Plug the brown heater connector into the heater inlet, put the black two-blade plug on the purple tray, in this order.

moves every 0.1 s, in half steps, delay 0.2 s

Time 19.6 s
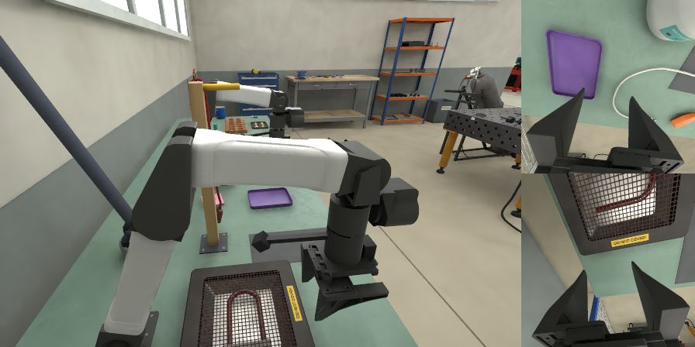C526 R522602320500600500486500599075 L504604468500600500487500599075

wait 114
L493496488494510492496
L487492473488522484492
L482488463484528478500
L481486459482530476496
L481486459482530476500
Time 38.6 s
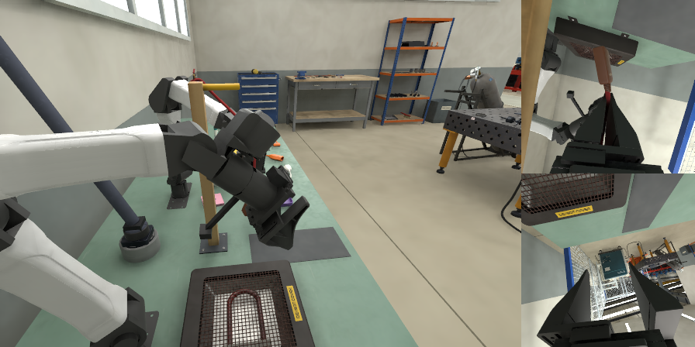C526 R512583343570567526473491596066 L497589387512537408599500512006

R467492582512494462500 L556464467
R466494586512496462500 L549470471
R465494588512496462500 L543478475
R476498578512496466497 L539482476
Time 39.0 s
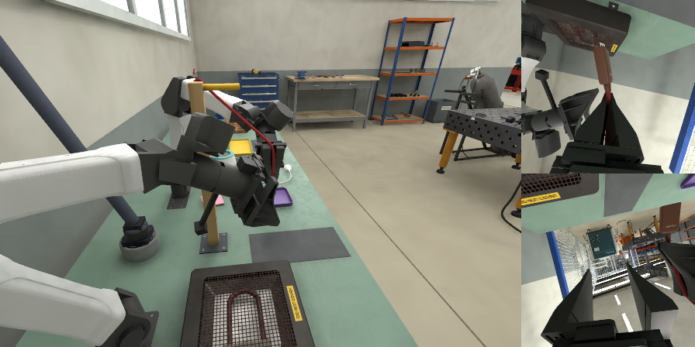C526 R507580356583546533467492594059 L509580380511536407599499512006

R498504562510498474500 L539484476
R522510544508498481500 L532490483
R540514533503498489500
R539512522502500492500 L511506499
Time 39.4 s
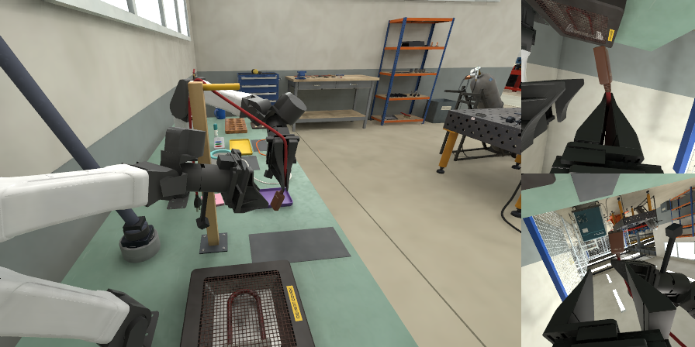C526 R503580371590524537464493593056 L516575374510535407599498510006

R524508511 L506506502
hold
hold
hold
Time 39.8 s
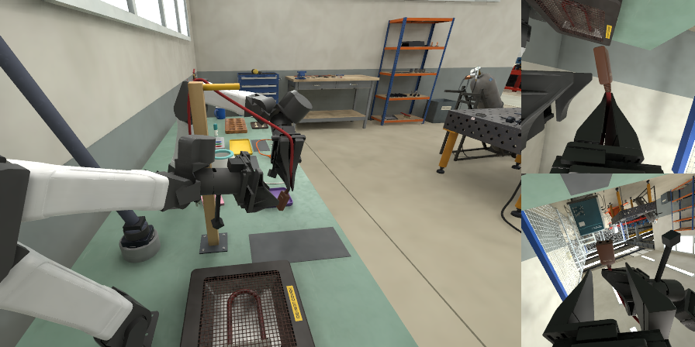C526 R509582375591518538463493593056 L518574373510536407599499510006

hold
hold
hold
hold
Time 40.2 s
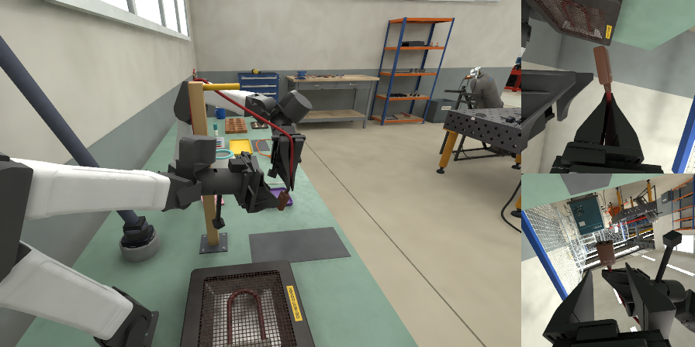C526 R509582375591518537463493593056 L518574373510536407599499510006

hold
hold
hold
hold
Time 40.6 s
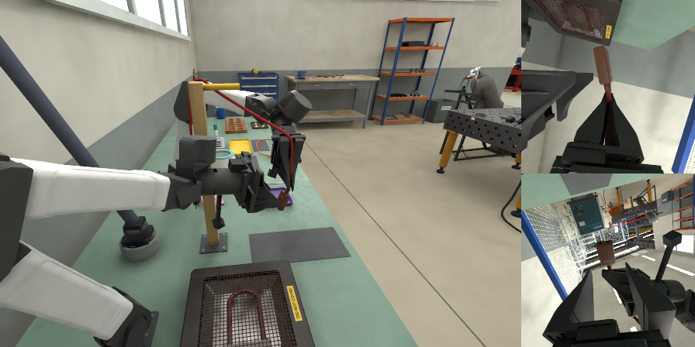C526 R509582375591518537463493593056 L518574373510536407599499511006

hold
hold
hold
hold
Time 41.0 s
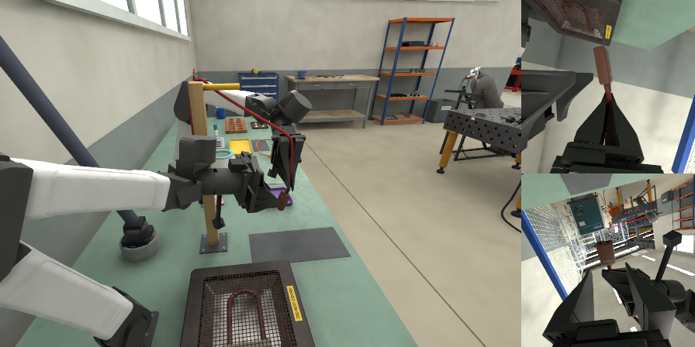C526 R509582375591518537463493593056 L518574373510536407599499511006

hold
hold
hold
hold
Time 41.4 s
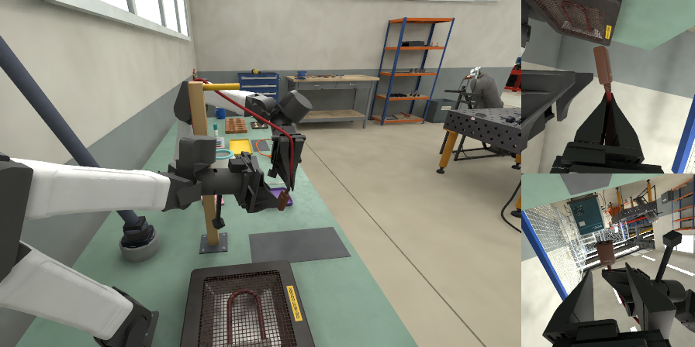C526 R509582375591518537463493593056 L518574373510536407599499511006

hold
hold
hold
hold
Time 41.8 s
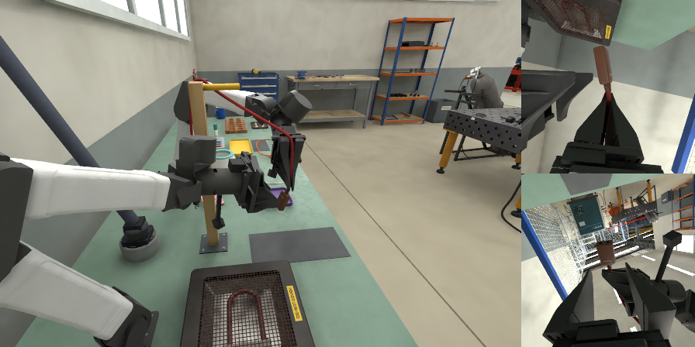C526 R509582375591518537463493593056 L518574373510536407599499511006

hold
hold
hold
hold
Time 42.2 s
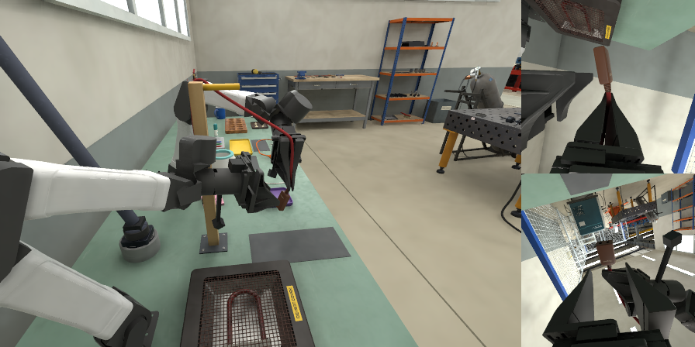C526 R509582375591518537463493593056 L518574373510536407599499511006

hold
hold
hold
hold
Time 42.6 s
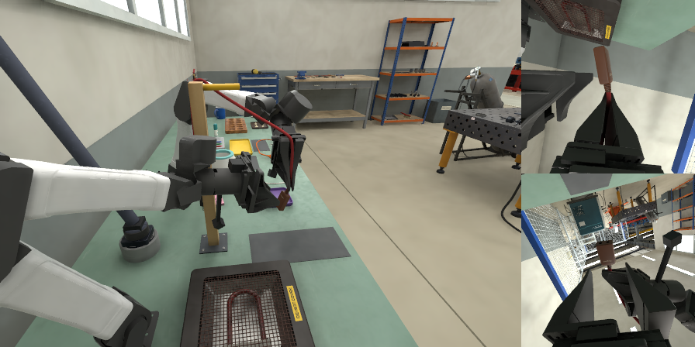C526 R509582375591518537463493593056 L518574373510536407599499511006

hold
hold
hold
hold
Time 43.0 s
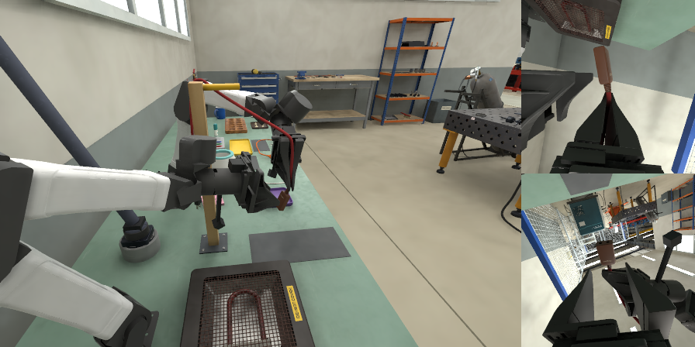C526 R509582375591518537463493593056 L518574373510536407599499511006

hold
hold
hold
hold
